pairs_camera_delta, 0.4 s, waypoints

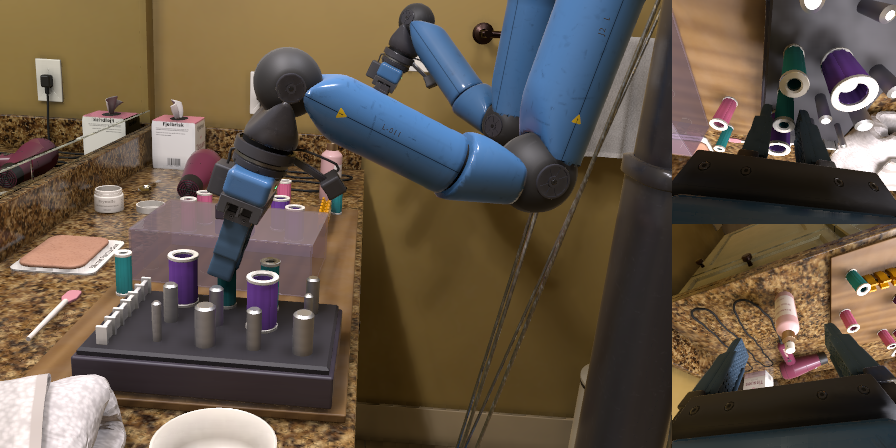R 71 -236 1478, -44 84 32, -16 28 -95, 94. L -130 45 795, -35 89 29, -8 28 -96, 30. Base. Camera 399, 6 -95 -29

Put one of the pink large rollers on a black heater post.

R: position x=+0 y=+0 z=+0 | L: position x=-2 y=-34 z=+0 rotation rx=+0.1 ry=+0.4 rz=+0.4 | base forward=+0 left=+0 turn_left=+0.0
